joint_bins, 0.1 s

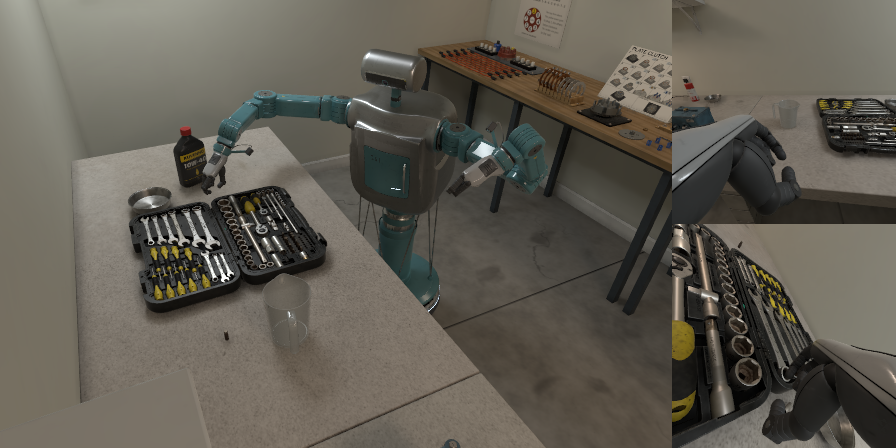R joints 111 63 -96 84 74 -54 21, 655 -416 922, 7 -10 -99, 99 8 7, 21, tips 16 22 106, 16 72 108, 6 44 74. L joints 94 70 -34 82 106 -92 25, 519 390 1139, -5 -61 -79, -100 9 0, 5, tips 18 -32 107, 18 -61 108, 6 -44 74. Torso joints 190. Base. Camera 1624 753 1807, -68 -46 -57, -56 83 1

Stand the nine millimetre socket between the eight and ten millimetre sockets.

126 124 129 117 126 128 136 56 128 128 128 128 128 128 128 128 128 128 128 128 128 128 128 128 14 128 128 128 128 128 128 128 128 128 128 128 128 128
